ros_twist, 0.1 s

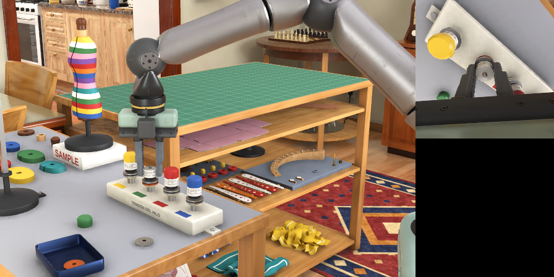R 628 71 76, 0 0 -100, -97 -26 0, 26. Base. Camera 207 1084 465, 27 -92 -29, -96 -28 0

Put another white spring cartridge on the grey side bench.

twist: {linear: {x: -0.001, y: -0.001, z: 0.049}, angular: {x: 0.00, y: 0.00, z: 0.00}}
gripper: {position: 0.000}
cmd_vel: {linear: {x: 0.000, y: 0.000}, angular: {z: 0.00}}
